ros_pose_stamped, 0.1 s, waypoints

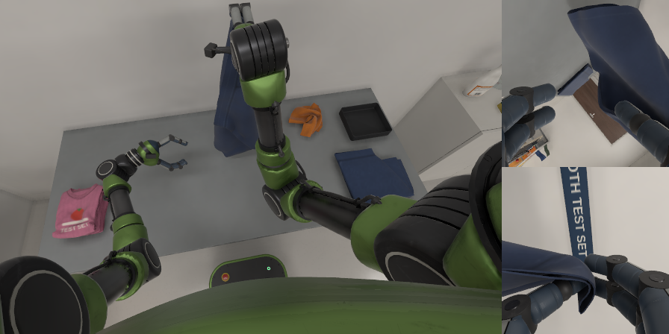R 629 -80 699, 100 0 -5, 5 0 100, 0, tips 0 -5 141, 12 8 145, -12 7 144. L 565 159 269, 12 -87 -47, 68 -28 68, 54, tips 0 36 145, 12 -35 146, -12 -35 146. Base. Camera 96 -10 1027, 43 -8 -90, -18 -98 0
right_pose: {position: {x: 0.6286, y: -0.0795, z: 0.6991}, orientation: {x: 0.514, y: 0.511, z: 0.488, w: 0.486}}
right_gripper: {position: 0.0000}
right_thumb: {thumb_x: 0.0000, thumb_y: -0.0045, thumb_z: 0.1411}
right_index: {index_x: 0.0115, index_y: 0.0079, index_z: 0.1448}
right_middle: {middle_x: -0.0115, middle_y: 0.0066, middle_z: 0.1444}
left_pose: {position: {x: 0.5651, y: 0.1592, z: 0.2695}, orientation: {x: 0.786, y: 0.343, z: -0.142, w: 0.494}}
left_gripper: {position: 0.0542}
left_thumb: {thumb_x: 0.0000, thumb_y: 0.0362, thumb_z: 0.1455}
left_index: {index_x: 0.0115, index_y: -0.0349, index_z: 0.1463}
left_middle: {middle_x: -0.0115, middle_y: -0.0352, middle_z: 0.1465}
base: {forward: 0.0000, left: 0.0000, turn_left: 0.000}

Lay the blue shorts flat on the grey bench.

right_pose: {position: {x: 0.6284, y: -0.0801, z: 0.6996}, orientation: {x: 0.514, y: 0.511, z: 0.488, w: 0.486}}
right_thumb: {thumb_x: 0.0000, thumb_y: 0.0133, thumb_z: 0.1310}
right_index: {index_x: 0.0115, index_y: -0.0089, index_z: 0.1366}
right_middle: {middle_x: -0.0115, middle_y: -0.0092, middle_z: 0.1363}
left_pose: {position: {x: 0.5688, y: 0.1487, z: 0.2786}, orientation: {x: 0.740, y: 0.373, z: -0.218, w: 0.516}}
left_gripper: {position: 0.0544}
left_thumb: {thumb_x: 0.0000, thumb_y: 0.0364, thumb_z: 0.1455}
left_index: {index_x: 0.0115, index_y: -0.0350, index_z: 0.1464}
left_middle: {middle_x: -0.0115, middle_y: -0.0349, middle_z: 0.1465}
base: {forward: 0.0001, left: 0.0008, turn_left: 0.000}
